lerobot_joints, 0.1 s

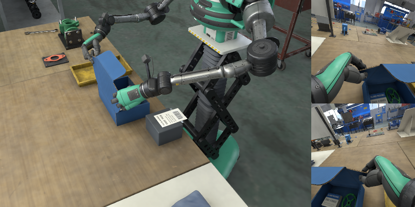R joints 24 31 -20 94 57 -48 40, 575 -124 178, 11 76 -64, 99 -14 1, 0, tips 15 40 123, 17 52 125, 7 44 72, -10 40 63, -21 39 57. L joints 67 60 -85 90 97 -17 40, 580 178 179, 9 -75 -65, -99 -13 0, 0, tips 15 -38 124, 23 -51 125, 6 -52 126, -10 -41 63, -21 -40 57. Torso joints 383. Base. Camera 883 1063 893, -36 -69 -63, -89 46 0
{"right_j1.pos": 23.6, "right_j2.pos": 31.0, "right_j3.pos": -20.4, "right_j4.pos": 94.1, "right_j5.pos": 56.8, "right_j6.pos": -47.8, "right_j7.pos": 40.4, "right_grip.pos": 0, "right_thumb_x.pos": 15.2, "right_thumb_y.pos": 40.1, "right_thumb_z.pos": 123.4, "right_index_x.pos": 16.7, "right_index_y.pos": 52.5, "right_index_z.pos": 124.9, "right_middle_x.pos": 6.6, "right_middle_y.pos": 43.8, "right_middle_z.pos": 71.5, "right_ring_x.pos": -9.9, "right_ring_y.pos": 40.1, "right_ring_z.pos": 62.7, "right_little_x.pos": -21.0, "right_little_y.pos": 39.5, "right_little_z.pos": 56.6, "left_j1.pos": 66.9, "left_j2.pos": 59.9, "left_j3.pos": -84.7, "left_j4.pos": 90.1, "left_j5.pos": 97.3, "left_j6.pos": -17.2, "left_j7.pos": 40.4, "left_grip.pos": 0, "left_thumb_x.pos": 15.0, "left_thumb_y.pos": -38.0, "left_thumb_z.pos": 124.2, "left_index_x.pos": 23.1, "left_index_y.pos": -50.6, "left_index_z.pos": 125.1, "left_middle_x.pos": 6.0, "left_middle_y.pos": -51.9, "left_middle_z.pos": 125.5, "left_ring_x.pos": -9.6, "left_ring_y.pos": -40.5, "left_ring_z.pos": 63.2, "left_little_x.pos": -21.3, "left_little_y.pos": -39.6, "left_little_z.pos": 56.5, "t1.pos": 382.6, "forward.pos": 0.0, "left.pos": 0.0, "turn_left.pos": 0.0}

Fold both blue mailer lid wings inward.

{"right_j1.pos": 20.5, "right_j2.pos": 30.0, "right_j3.pos": -19.5, "right_j4.pos": 98.7, "right_j5.pos": 46.9, "right_j6.pos": -47.9, "right_j7.pos": 50.5, "right_grip.pos": 0, "right_thumb_x.pos": 17.2, "right_thumb_y.pos": 55.6, "right_thumb_z.pos": 117.8, "right_index_x.pos": 19.5, "right_index_y.pos": 36.3, "right_index_z.pos": 118.1, "right_middle_x.pos": 6.6, "right_middle_y.pos": 43.8, "right_middle_z.pos": 69.2, "right_ring_x.pos": -9.9, "right_ring_y.pos": 40.2, "right_ring_z.pos": 60.3, "right_little_x.pos": -20.1, "right_little_y.pos": 39.5, "right_little_z.pos": 54.6, "left_j1.pos": 68.9, "left_j2.pos": 61.7, "left_j3.pos": -88.6, "left_j4.pos": 95.2, "left_j5.pos": 69.7, "left_j6.pos": -14.8, "left_j7.pos": 72.1, "left_grip.pos": 0, "left_thumb_x.pos": 17.2, "left_thumb_y.pos": -54.6, "left_thumb_z.pos": 118.6, "left_index_x.pos": 21.5, "left_index_y.pos": -44.2, "left_index_z.pos": 122.7, "left_middle_x.pos": 5.3, "left_middle_y.pos": -41.9, "left_middle_z.pos": 120.5, "left_ring_x.pos": -9.7, "left_ring_y.pos": -40.5, "left_ring_z.pos": 60.2, "left_little_x.pos": -20.3, "left_little_y.pos": -40.6, "left_little_z.pos": 54.5, "t1.pos": 382.6, "forward.pos": -0.1, "left.pos": -0.1, "turn_left.pos": 0.0}
